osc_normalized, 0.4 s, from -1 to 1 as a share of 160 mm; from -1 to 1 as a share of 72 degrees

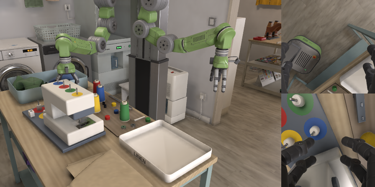R 486 -67 922, 1 0 -100, -88 48 -1, 45, tips 18 -30 146, 18 30 146, -18 30 147, -18 -30 146. L 47 587 998, 0 0 -100, 84 55 0, 126, tips 18 74 147, 18 -74 147, -18 -74 147, -18 74 147. Base. Camera 1152 1040 1422, -70 -60 -39, -66 75 1

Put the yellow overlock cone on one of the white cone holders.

[-0.512, 0.471, 0.023, 0.000, 0.000, 0.000, 0.29, 0.000, 0.000, 0.000, 0.000, 0.000, 0.000, 0.000, 0.000, 0.000, 0.000, 0.000, 0.000, -0.002, 0.003, -0.001, 0.000, 0.000, 0.000, -1.00, 0.000, 0.000, 0.000, 0.000, 0.000, 0.000, 0.000, 0.000, 0.000, 0.000, 0.000, 0.000, 0.000, 0.000, 0.000]
